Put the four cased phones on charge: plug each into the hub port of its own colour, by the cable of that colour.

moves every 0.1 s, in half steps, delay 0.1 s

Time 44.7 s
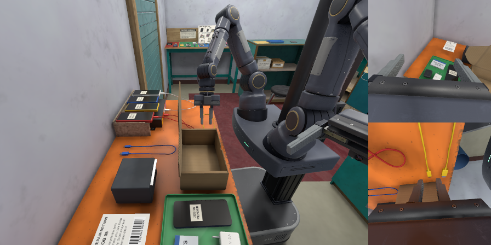C533 R525608411499589454600500498027e554508493 L554552295413533463463505593110e614496386

R500550476500490500500
R501540480
R502526486
R503510494500500502500
R502502498
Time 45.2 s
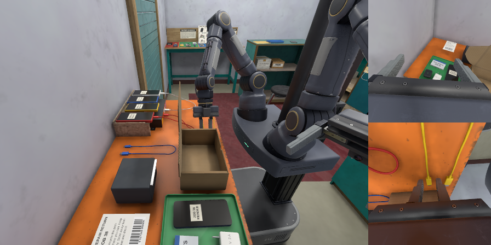C533 R525619405502589455600499504027e543513486 L553552295413533463463505593110e614496386

hold
R502500502500500500473
hold
R502498500
R502498500
hold
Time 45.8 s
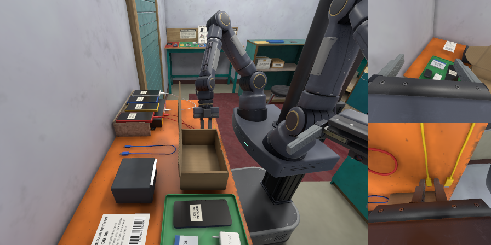C533 R525619405502589454600500504012e543513485 L553552295413533463463505593110e614496386

hold
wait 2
R502478502500502500500
R499454506500506500500
R497426508500520500500
R495410507500536500500
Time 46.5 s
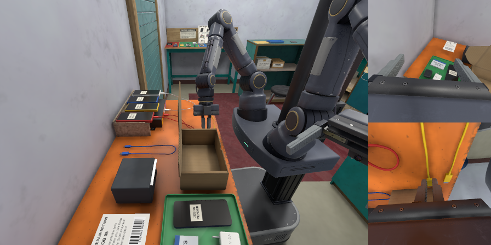C533 R525615405501589454600500501011e547511487 L553552295413533463463505593110e614496386

R491398507500550500500
R484402510500558500500
R472418522500562500500
R458432535500566500500
R441456551500566500500
